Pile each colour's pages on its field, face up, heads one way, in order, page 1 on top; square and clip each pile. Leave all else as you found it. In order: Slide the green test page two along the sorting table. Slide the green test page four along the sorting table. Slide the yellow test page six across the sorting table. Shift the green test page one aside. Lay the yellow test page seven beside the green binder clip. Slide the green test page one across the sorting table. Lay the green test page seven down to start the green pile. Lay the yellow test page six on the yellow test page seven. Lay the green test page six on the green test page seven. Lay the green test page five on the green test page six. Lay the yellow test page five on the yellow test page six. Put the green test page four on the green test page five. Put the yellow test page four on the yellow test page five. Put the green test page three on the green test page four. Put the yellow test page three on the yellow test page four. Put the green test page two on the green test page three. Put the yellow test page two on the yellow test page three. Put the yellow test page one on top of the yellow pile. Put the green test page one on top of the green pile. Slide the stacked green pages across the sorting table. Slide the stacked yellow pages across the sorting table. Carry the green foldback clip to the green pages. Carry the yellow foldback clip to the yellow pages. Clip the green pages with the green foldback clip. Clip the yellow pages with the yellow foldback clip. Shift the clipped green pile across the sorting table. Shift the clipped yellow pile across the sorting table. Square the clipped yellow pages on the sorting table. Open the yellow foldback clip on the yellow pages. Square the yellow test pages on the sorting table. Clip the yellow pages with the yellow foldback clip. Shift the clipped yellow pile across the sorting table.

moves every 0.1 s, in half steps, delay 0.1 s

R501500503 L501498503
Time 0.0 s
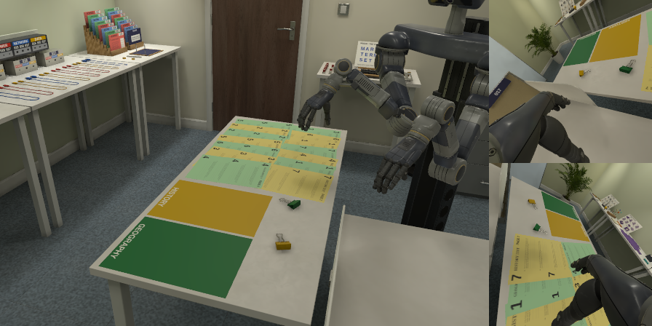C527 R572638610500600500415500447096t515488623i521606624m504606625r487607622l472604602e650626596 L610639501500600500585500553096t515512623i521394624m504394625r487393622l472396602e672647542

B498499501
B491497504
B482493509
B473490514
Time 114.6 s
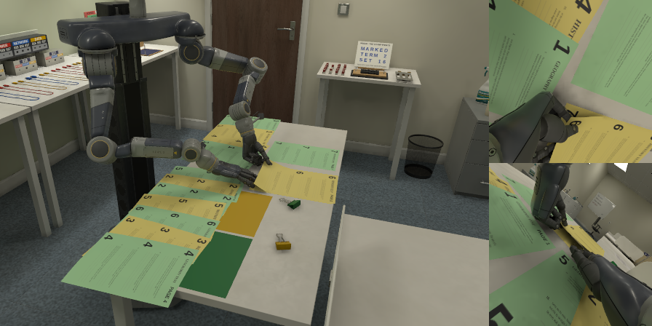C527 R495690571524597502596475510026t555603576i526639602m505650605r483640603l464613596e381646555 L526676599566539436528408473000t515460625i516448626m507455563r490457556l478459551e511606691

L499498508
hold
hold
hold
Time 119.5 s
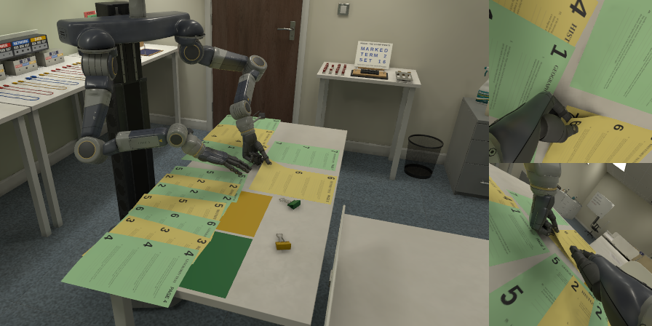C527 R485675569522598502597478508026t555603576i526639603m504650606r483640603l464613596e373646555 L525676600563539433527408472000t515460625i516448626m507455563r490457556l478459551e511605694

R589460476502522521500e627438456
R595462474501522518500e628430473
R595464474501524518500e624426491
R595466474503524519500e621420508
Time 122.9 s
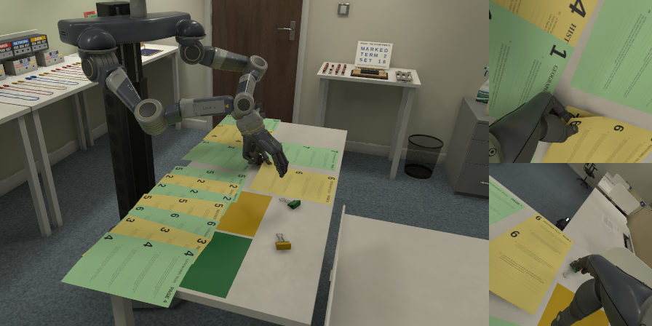C527 R519655549487599504594514470096t515488623i521606624m504607625r487607621l472603603e426612549 L525677600563539433527408472000t515460625i516448626m507455563r490457556l478459551e511605694

R408488455502494501500
R409488458502494501500 L501486498
R408488457500494500500 L511448485497500497500
R408488455499494502500e424518473 L520414474494500493500
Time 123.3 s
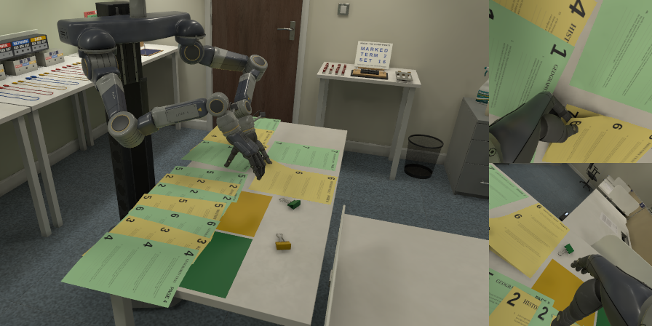C527 R500652539487599503596513474096t515488623i521606624m504607625r487607621l472603603e408619538 L526674600563539433527408472000t515460625i516448626m507455563r490457556l478459551e511604694

R408488455501492503500e425514476 L525404467491500491500
R411490459502492501500e428516486 L528406462489500491500
R419494466501494498500e433520494 L531408459490500489500
R438500486500492496500 L537412455490500489500
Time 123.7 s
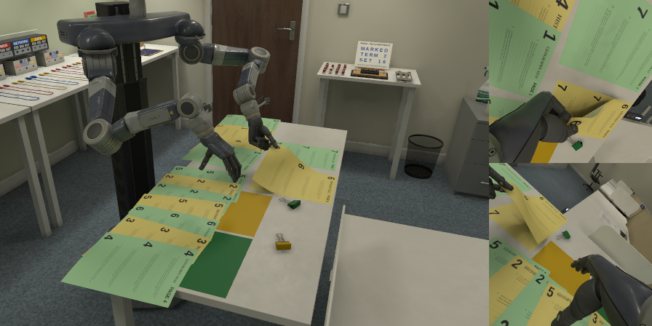C527 R480650530487599503597513479096t515488623i521606624m504607625r487607621l472603603e391624534 L532653592566530431521405479000t515460625i516448626m507455563r490457556l478459551e514595692

R481518533501486487500 L542422449491500491500
R517534571501484478500 L547426442492500492500
R530540585500484476500 L550428441492500492500
R531538588500484476500 L550430441492500494500
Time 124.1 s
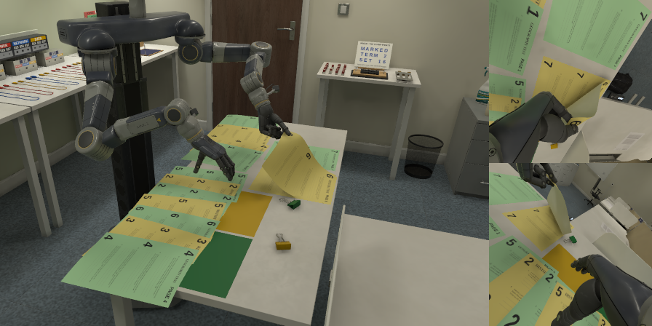C527 R478655538499600502599501489096t515488623i521606624m504607625r487607621l472603603e381632538 L542635579567521429514402485000t515460625i516448626m507455563r490457556l478459551e516587685

R529538587500482476500e486542546 L548430440492500494500
R528538585501482474500e485538548 L546430440494500493500
R529538583501484474500e486538551 L546434441496500494500
R524534574501486478500 L543442442495498496500
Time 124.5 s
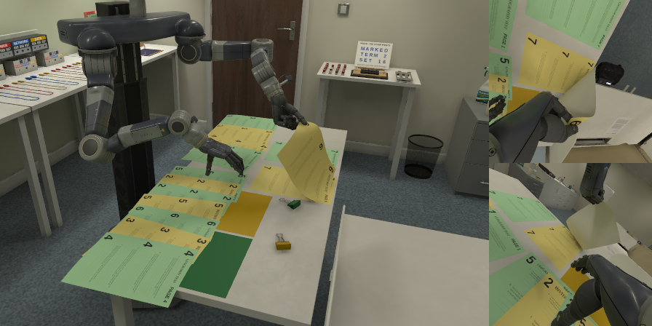C527 R486664558518598504598482503096t515488623i521606624m504607625r487607621l472603603e378643549 L554620566568515428510401489000t515460625i516448626m507455563r490457556l478459551e518581674

R512518542501492487500 L542444444495498496500
R501506512 L540446443497498497500e491480437
R498500499 L540448443497498497500e487480435
L538448443497498497500
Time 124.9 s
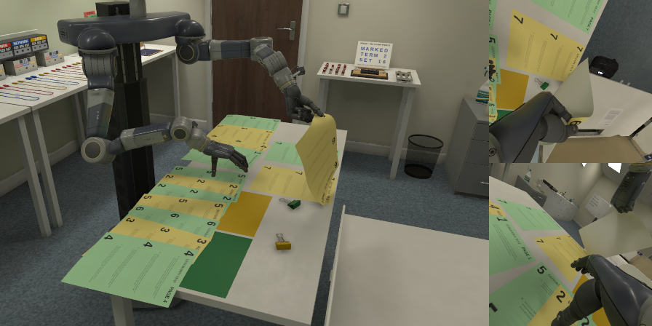C527 R489668565525597505596475508096t515488623i521606624m504607625r487607621l472603603e377647556 L564608553570511429508401492000t515460625i516448626m507455563r490457556l478459551e516577661

L540446443497498497500
L534454452497498497500
L518474475
hold
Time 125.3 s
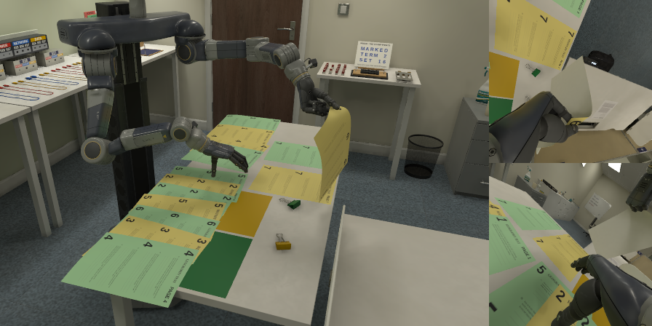C527 R489668565525597505596475508096t515488623i521606624m504607625r487607621l472603603e377647556 L572598541571509430506400494000t515460625i516448626m507455563r490457556l478459551e512574646

hold
hold
hold
hold
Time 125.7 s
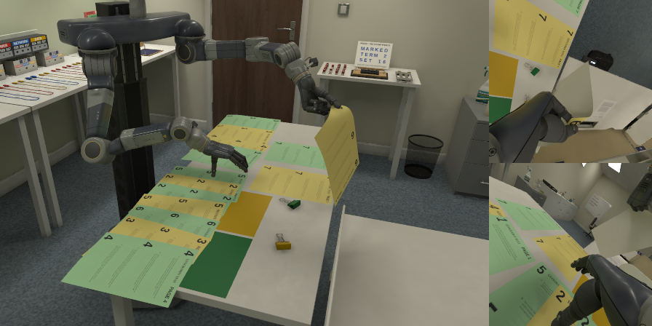C527 R489668565525597505596475508096t515488623i521606624m504607625r487607621l472603603e377647556 L572597541571509430506400494000t515460625i516448626m507455563r490457556l478459551e511574645

R499498502
R501498503
hold
L499498502
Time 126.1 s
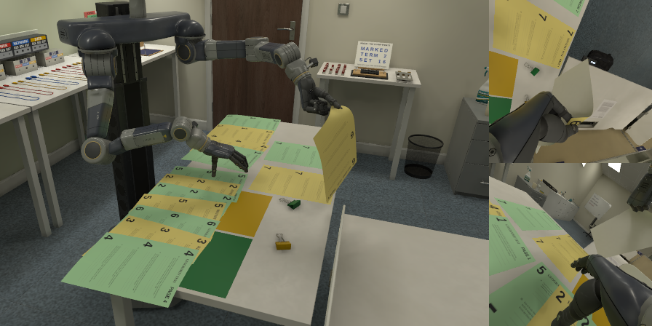C527 R489667565525597505596475508096t515488623i521606624m504607625r487607621l472603603e377647556 L572597541571509430506400494000t515460625i516448626m507455563r490457556l478459551e511574645

hold
hold
hold
hold
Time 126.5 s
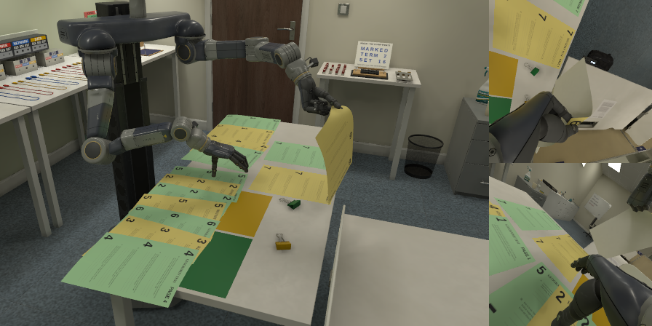C527 R489667565525597505596475508096t515488623i521606624m504607625r487607621l472603603e377647556 L572597541571509430506400494000t515460625i516448626m507455563r490457556l478459551e511574645

hold
hold
hold
Rt509505502i500503499m500501500
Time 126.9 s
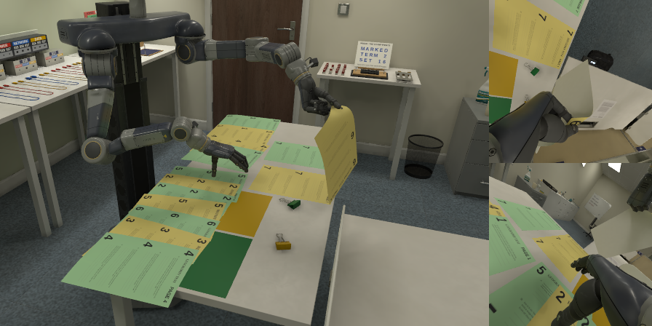C527 R489668565525597505596475508096t515488623i521606624m504607625r487607621l472603603e377647556 L572597541571509430506400494000t515460625i516448626m507455563r490457556l478459551e511574645

Rt539530500i502514493m500510498r500504499l499502499
Rt558560485i504528483m501523495r499514495l496506496
Rt548584465i505534474m501534487r497523489l492513490
Rt507588452i504526478m501534480r496526484l490515487
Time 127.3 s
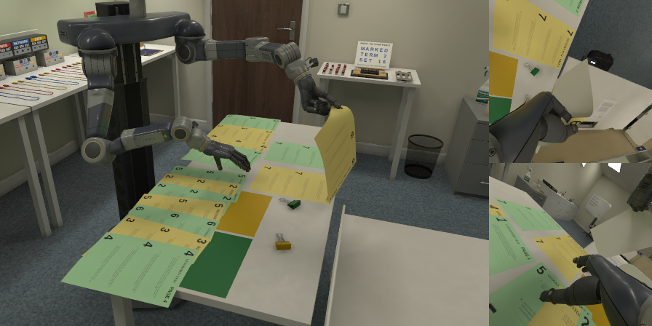C527 R489668565525597505596475508083t565527619i523625614m504623623r486616619l470606601e377647556 L572597541571509430506400494000t515460625i516448626m507455563r490457556l478459551e511574645

Rt484562462i502511489r497518487l492514486
Ri501504495m500511489r498510492l495508491
Rt488510494i501502497m500505495r499508492
Rt494503499i500498501m500499502r500502499l500501499
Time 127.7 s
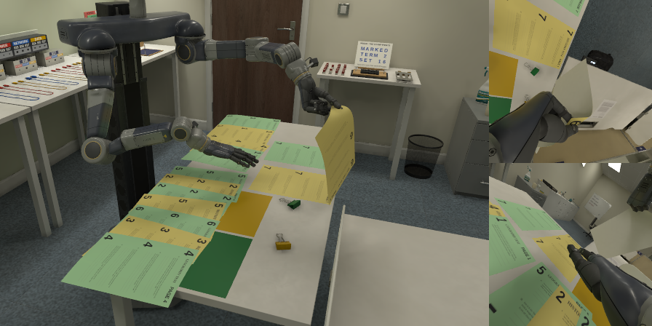C527 R489667565525597505596475508031t560602574i526644597m504652603r483639604l462619590e377647556 L572597541571509430506400494000t515460625i516448626m507455563r490457556l478459551e511574645

Ri499494506m500497503l503496504
hold
Rl502496504
hold
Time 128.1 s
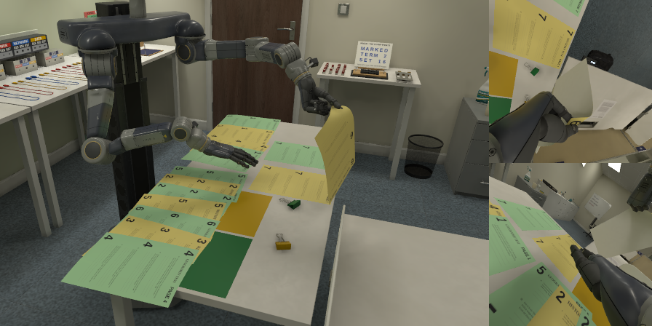C527 R489668565525597505596475508025t556604574i526639602m504649606r483640603l464615594e377647556 L572597541571509430506400494000t515460625i516448626m507455563r490457556l478459551e511574645

hold
hold
hold
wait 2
R506530511
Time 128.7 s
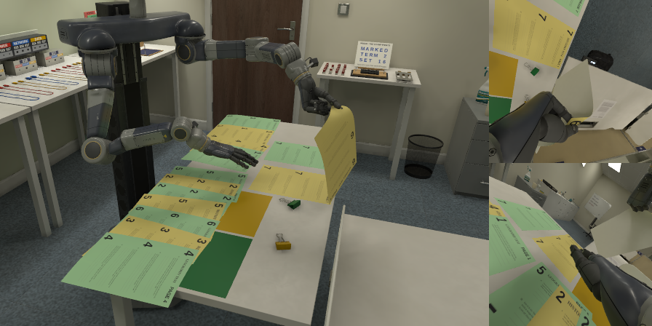C527 R489668565525597505596475508025t556604574i526638602m504649606r483640603l464614595e377647556 L572597541571509430506400494000t515460625i516448626m507455563r490457556l478459551e511574645

R515562520497498501500
R518574523
R516570523 L496500505
R512558518 L480514522
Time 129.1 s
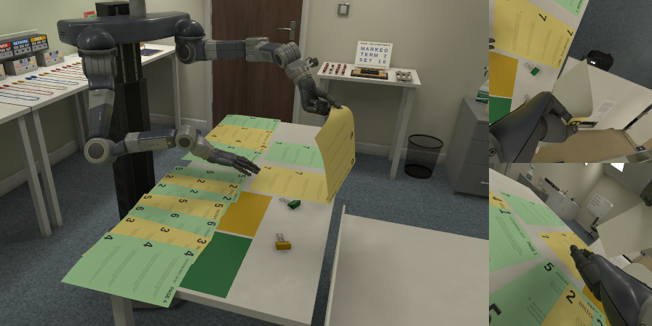C527 R492678568524597504597475509025t556604574i526638602m504649606r483640603l464614595e378649559 L572597541571509430506400494000t515460625i516448626m507455563r490457556l478459551e511574645

R508546512 L465530539
R503532508 L459536548e518504558
R500522504 L457538549
R497510501 L456546550503500503500
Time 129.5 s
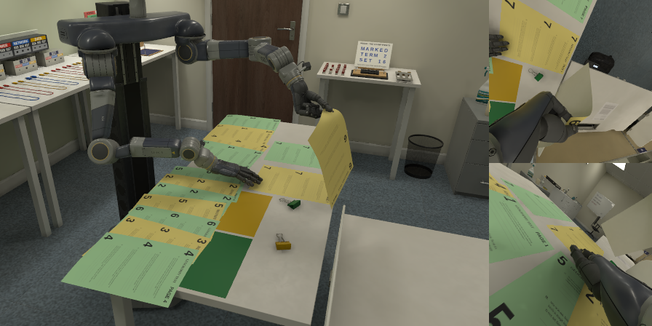C527 R494689571524597504596475509025t556604574i526638602m504649606r483640603l464614595e379650562 L566603548571508430506400494000t515460625i516448626m507455563r490457556l478459551e515575654

L454556554505500504500
R498502499 L454558554505500504500
L456556555504500506500
L455554557506500507500e503512543
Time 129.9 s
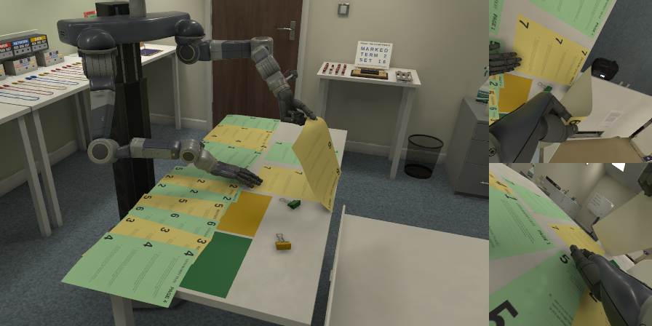C527 R494691571525597504596475509026t556604574i526638602m505650605r483641602l464614595e379650563 L556615560571512430508401492000t515460625i516448626m507455563r490457556l478459551e517578666

L453554558507500505500
L453552558507500505500
L453554556506500507500
L455558552506498507500
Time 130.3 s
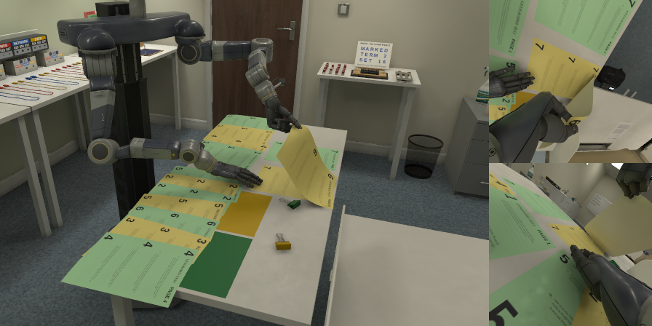C527 R494691571525597504596474509026t556604574i526638602m505650605r483641602l464614595e379651562 L546627572570518431513402487000t515460625i516448626m507455563r490457556l478459551e517581677

L458562551507500505500
L461564548505500504500
L462566547505500504500
L464566541506500507500
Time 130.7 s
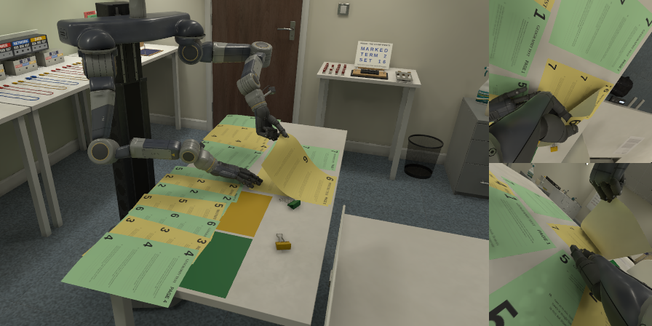C527 R494691571525597504596474509026t556604574i526638602m505650605r483641602l464614595e379650562 L537642584569524432517403484000t515460625i516448626m507455563r490457556l478459551e516588685

L469566535508500508500
L474566530509500509500
L476564529509500509500e496518505
L480560526508500508500
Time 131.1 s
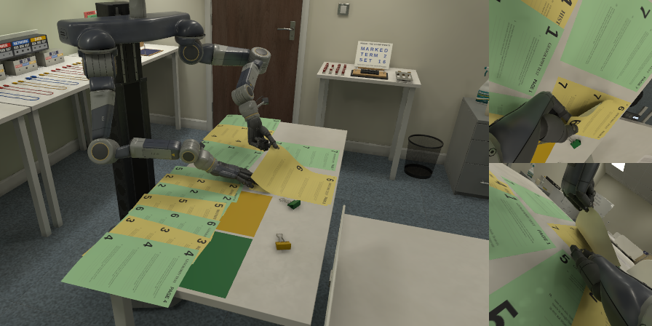C527 R494691571525597504596474509026t556604574i526638602m505650605r483641602l464614595e379650562 L530657592567531433522405478000t515460625i516448626m507455563r490457556l478459551e515595689

L481558522506500507500
L485548515505500504500
L489538510
L491534509504500502500
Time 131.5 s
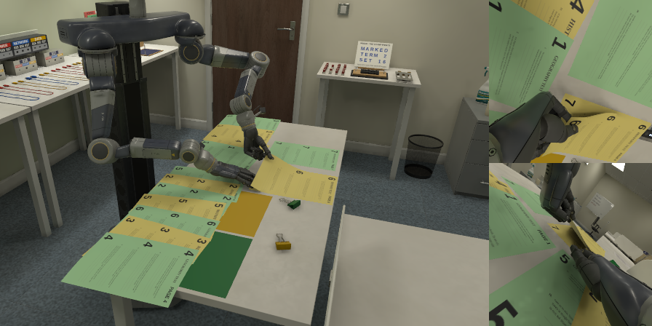C527 R494691571525597504596474509026t556604574i526638602m505650605r483641602l464614595e379650562 L527670597566537435527407474000t515460625i516448626m507455563r490457556l478459551e513600690

L492532508
L494518504
hold
hold
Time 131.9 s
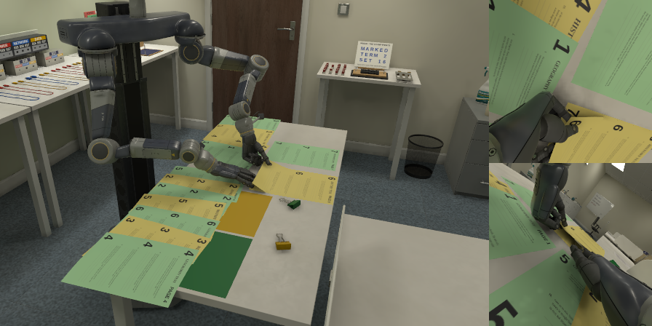C527 R494691571525597504596474509026t556604574i526638602m505650605r483641602l464614595e379650562 L525677598566539435527408473000t515460625i516448626m507455563r490457556l478459551e512603690

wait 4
L498500505
L498500510
hold
L498498504
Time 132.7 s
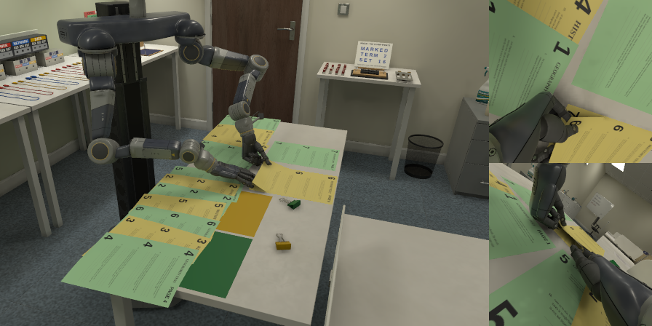C527 R494691571525597504596474509026t556604574i526638602m505650605r483641602l464614595e379650562 L525677599566539435527408473000t515460625i516448626m507455563r490457556l478459551e512603691

hold
hold
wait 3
L497500503499506502500
L498500505500512500500
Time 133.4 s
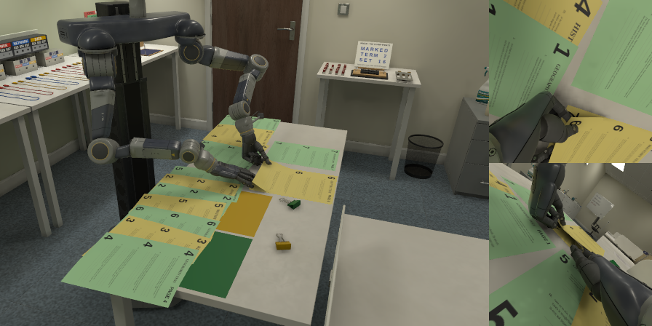C527 R494691571525597504596474509026t556604574i526638602m505650605r483641602l464614595e379650562 L525677600565539435527408473000t515460625i516448626m507455563r490457556l478459551e512603691

L498498505500508500500
hold
hold
hold
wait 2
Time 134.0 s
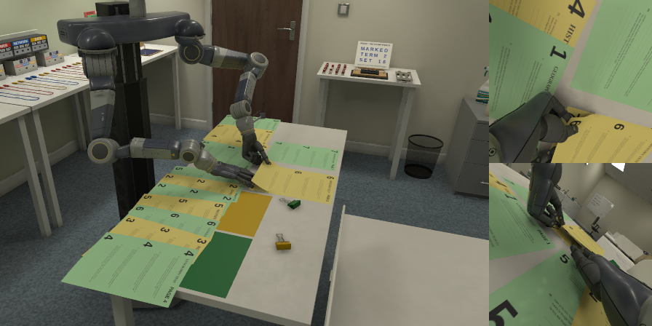C527 R494691571525597504596474509026t556604574i526638602m505650605r483641602l464614595e379650562 L525677601562539432526408471000t515460625i516448626m507455563r490457556l478459551e512601693

hold
L498498499500498500500
L496498498500494500500
hold
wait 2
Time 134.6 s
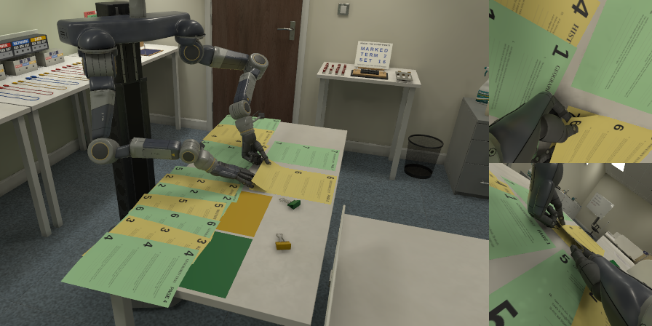C527 R494691571525597504596474509026t556604574i526638602m505650605r483641602l464614595e379650562 L525676600564539433527408472000t515460625i516448626m507455563r490457556l478459551e512602693

R497492501
R494484499
R473486497
R451492498e457512523
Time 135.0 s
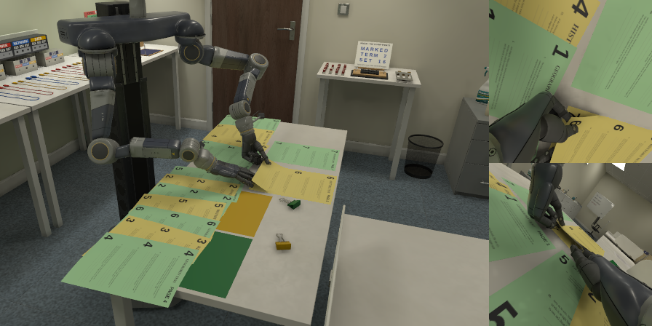C527 R494690571525597504596475509025t556604574i526638602m505650606r483640603l464614595e379650562 L525677600563539433527408472000t515460625i516448626m507455563r490457556l478459551e512602693

R441492496e450514535
R445482495
R469452497
R493424497499500502500
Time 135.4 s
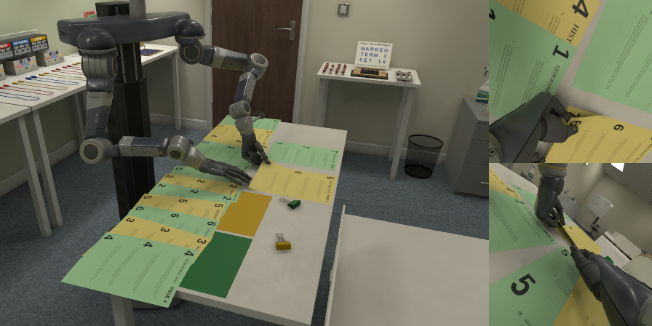C527 R483687570525597504596475509025t556604574i526638602m505650606r483640603l464614595e368653571 L524676600564539433527408472000t515460625i516448626m507455563r490457556l478459551e512602693

R524426491500506509500
R553440484502514516500
R577452479501518518500
R590458474501522518500
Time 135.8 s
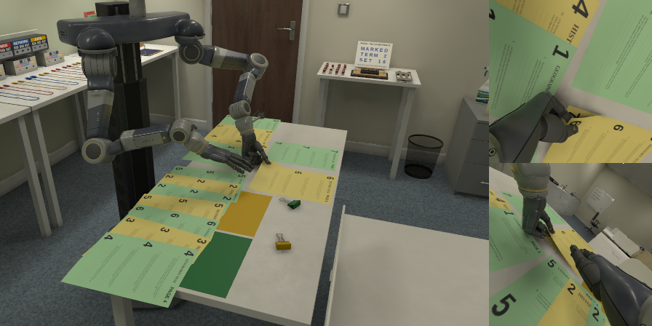C527 R487672568519598503598481504025t556604574i526638602m505650606r483640603l464614595e378649559 L525676600564539433527408472000t515460625i516448626m507455563r490457556l478459551e512602692

R596462475502524521500
R596464477502522521500e627416471
R595466474500522520500
R591468472501522518500
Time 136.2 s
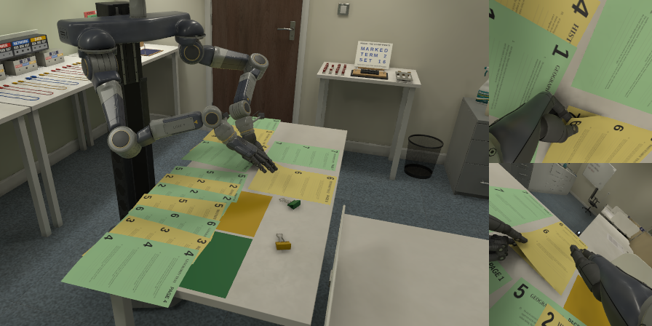C527 R508664562503600502599497487025t556604574i526638602m505650606r483640603l464614595e406632548 L525677600564539433527408472000t515460625i516448626m507455563r490457556l478459551e512602693

R580472477502520516500
R569476478500518515500
R557480479499514513500
R530488487499508506500
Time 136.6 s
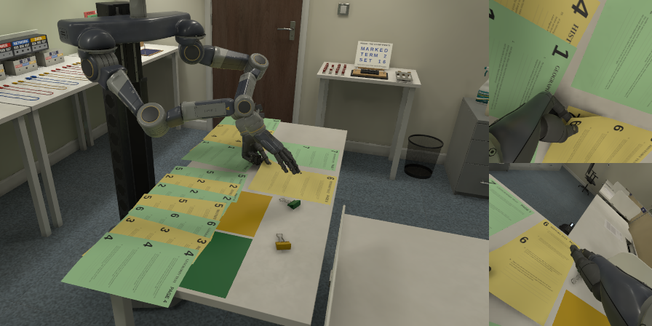C527 R526657557489599504595512471025t556604574i526638602m505650606r483640603l464614595e429614554 L525677600564539433527408472000t515460625i516448626m507455563r490457556l478459551e512602693

hold
hold
hold
hold
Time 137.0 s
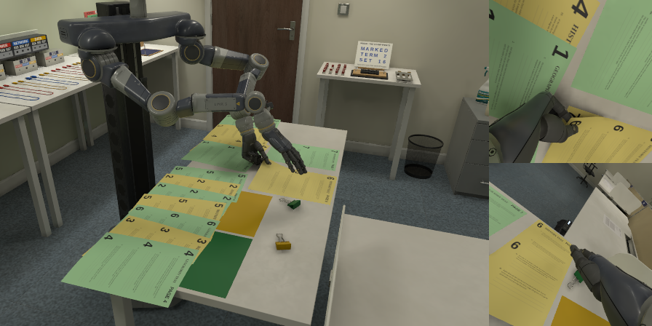C527 R531656556486599504594514468025t556604574i526638602m505650606r483640603l464614595e434608558 L525677601564539433527408472000t515460625i516448626m507455563r490457556l478459551e512602693

hold
hold
R494500499
hold
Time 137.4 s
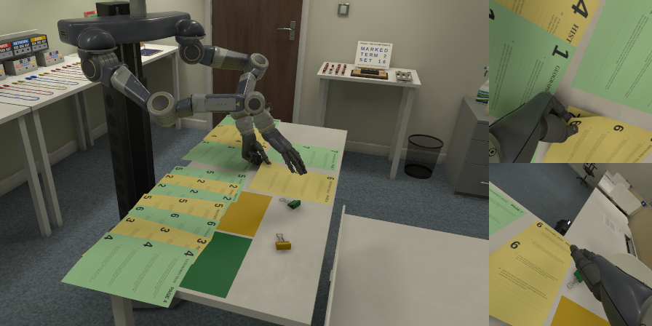C527 R531656556486599504594514468025t556604574i526638602m505650606r483640603l464614595e434608558 L525677601563539433527408472000t515460625i516448626m507455563r490457556l478459551e512602693

hold
hold
hold
Rt504498502i500498503m500499501
Rt519479513i498490509m500493506r501497502
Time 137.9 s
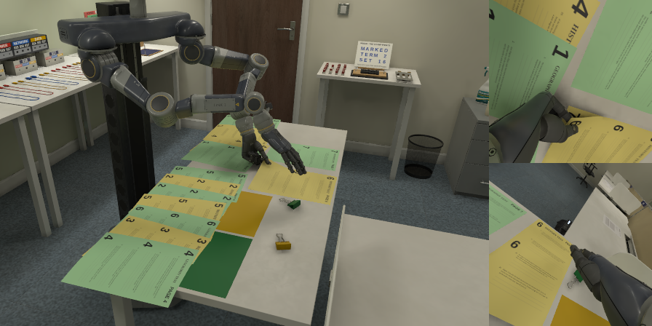C527 R530656556486599504594514468025t556604574i526638602m505649606r483640603l464614595e434609558 L525677600563539433527408472000t515460625i516448626m507455563r490457556l478459551e512602693

Rt519449533i497482515m499480514r502491507l501498502
Rt495421545i496474517m499467516r503480513l504495504
Rt450407538m500466513r503474515l506494505
Rt442429520i498484508r502479510l506494504
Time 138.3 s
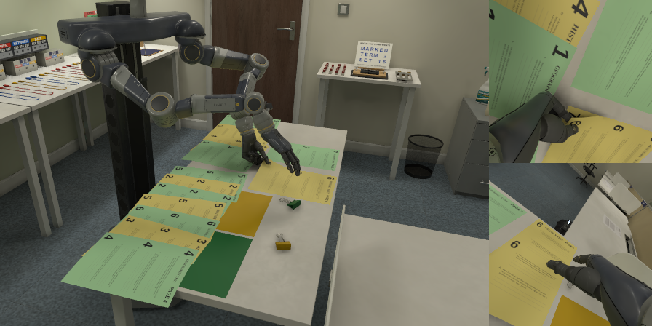C527 R530656556486599504594514468061t570544613i522616620m504623621r485626613l467611598e434609558 L525677600563539433527408472000t515460625i516448626m507455563r490457556l478459551e512602693

Rt461460503m500489503r502486506l504495504
Rt487484497m500496501
Rt493494498
R474496489500498500500t494498499r500499500
